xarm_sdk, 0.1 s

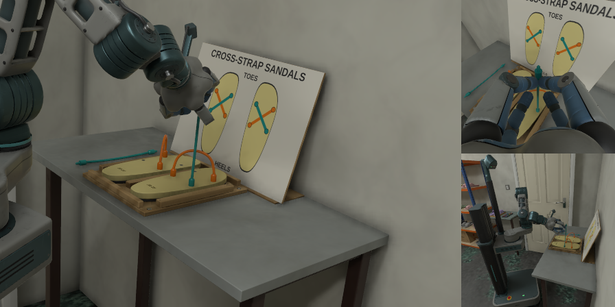R 498 -207 222, 88 4 -47, -30 -72 -63, 21, tips 0 -13 157, 14 0 157, 0 26 158, -26 0 157. Base. Camera -614 -606 490, 92 26 -30, 30 -95 10
arm.set_servo_cartesian([497.6, -207.0, 222.0, -126.8, -38.4, -62.2])
arm.set_gripper_position(109)
arm.move_thumb(0.0, -13.3, 157.1)
arm.move_index(13.8, 0.0, 157.3)
arm.move_middle(0.0, 26.3, 157.6)
arm.move_ring(-26.1, 0.0, 157.5)
base.move(0.0, 0.0, 0.0)

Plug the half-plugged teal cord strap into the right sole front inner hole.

arm.set_servo_cartesian([522.7, -205.0, 220.8, -127.6, -38.2, -60.7])
arm.set_gripper_position(107)
arm.move_thumb(0.0, -13.4, 157.1)
arm.move_index(13.9, 0.0, 157.3)
arm.move_middle(0.0, 25.6, 157.4)
arm.move_ring(-25.9, 0.0, 157.1)
